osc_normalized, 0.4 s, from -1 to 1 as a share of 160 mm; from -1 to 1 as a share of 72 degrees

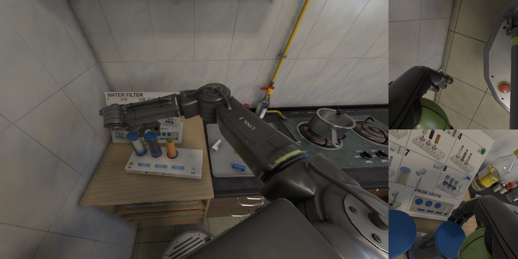R 546 -23 1003, 1 -2 -100, 62 -79 2, 57, tips 15 8 125, 24 80 126, 7 82 126, -11 43 56, -22 42 51. L 28 258 487, -76 -24 -61, -39 -59 71, 96, tips 15 12 123, 21 -106 124, 4 -106 125, -13 -107 122, -28 -104 102. Base. Head -25 45. Camera 96 -32 1448, 64 -30 -71, -42 -91 0

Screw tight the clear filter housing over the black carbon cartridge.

[0.000, 0.002, -0.010, -0.003, 0.010, 0.599, -0.25, 0.001, 0.016, 0.000, 0.000, 0.015, 0.000, 0.000, 0.010, -0.001, 0.001, -0.009, 0.029, 0.001, -0.007, 0.025, -0.001, -0.002, 0.002, 0.000, 0.000, 0.000, -1.00, 0.000, 0.000, 0.000, 0.000, 0.000, 0.000, 0.000, 0.000, 0.000, 0.000, 0.000, 0.000, 0.000, 0.000, 0.000, 0.000, 0.000, 0.000, 0.000, 0.000]
